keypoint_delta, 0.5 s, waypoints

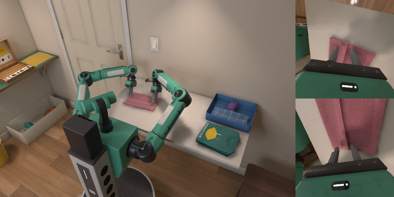R -10 1132 1375, -18 88 -43, 34 47 81, 39. L -210 1133 1465, -19 89 -41, 36 46 81, 39. Base. Camera 1952, -3 63 78, 100 5 0

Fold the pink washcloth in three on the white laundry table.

R514445504529543566528506564 L505445509528505563529542565 B500500500
